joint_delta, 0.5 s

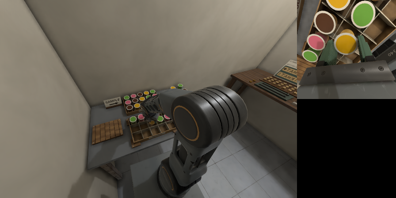R joints -6 0 138 -21 34 66, 383 -4 100, 19 -18 -97, -69 -73 0, 50. Torso joints 430. Camera 18 141 662, 68 -22 -70, -31 -95 0

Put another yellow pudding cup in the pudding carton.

R500539512469453536498
